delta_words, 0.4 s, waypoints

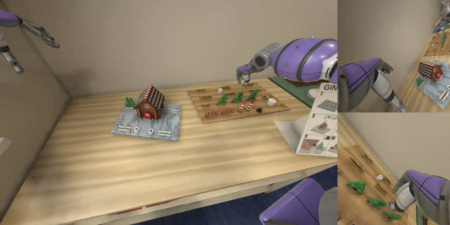R 397 367 582, 32 94 6, -19 0 98, 14, tips 15 26 124, 15 67 125, 7 44 74, -10 40 66. L -376 137 364, 11 97 24, -40 26 -88, 96, tips 15 12 123, 21 -106 124, 4 -106 125, -13 -107 122. Base. Camera 512, 0 71 70, 100 0 0

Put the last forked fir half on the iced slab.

R right 10 down 22 away 1 tipaway 0t500500500i500500500m500500500r500500500 L right 0 B500500500
